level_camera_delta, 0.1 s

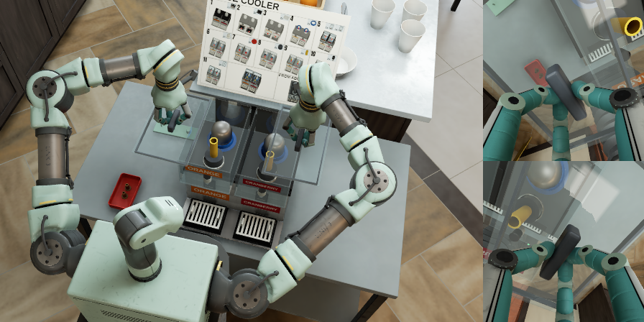R 214 1116 805, 1 100 0, 97 -1 -24, 10, tips 0 -19 147, 7 7 143, -7 7 143. L -151 1119 863, 0 100 0, 97 0 -25, 9, tips 0 18 146, 6 -8 143, -6 -8 143. Base. Camera 1512, 3 84 54, 100 -4 0

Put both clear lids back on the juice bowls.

R442505514500501501490t500526484i496481492m502483494 L576499502500500499499t500475486i481515484m518515484 B500500500
